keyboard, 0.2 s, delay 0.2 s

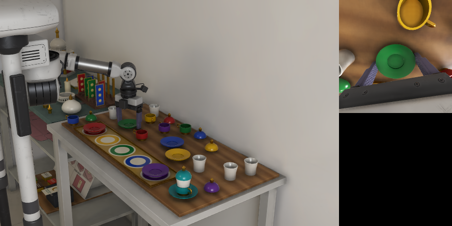R -162 768 1825, 0 100 0, 83 0 -56, 91. Base. Camera 1555, 0 37 93, 100 -1 0

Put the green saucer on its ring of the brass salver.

> d1 r21 s8 x6
